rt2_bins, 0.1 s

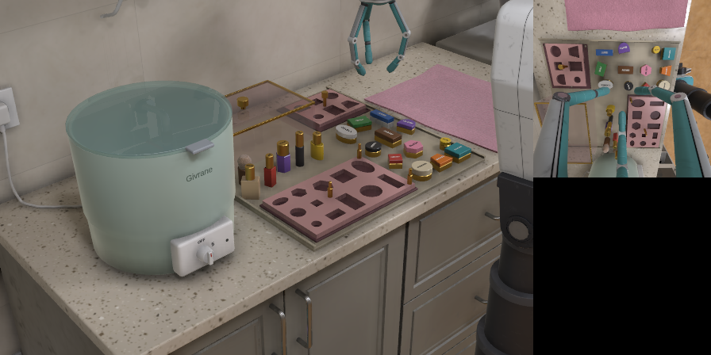R 500 -262 205, 0 -1 -100, -78 62 0, 55, tips 0 -34 200, 29 17 200, -29 17 200. Base. Camera -389 1060 879, 58 -63 -51, -75 -66 -4

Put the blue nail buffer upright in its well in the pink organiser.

0 128 126 128 128 128 128 175 128 128 128 128 128 128 128 128 128 128 127 128
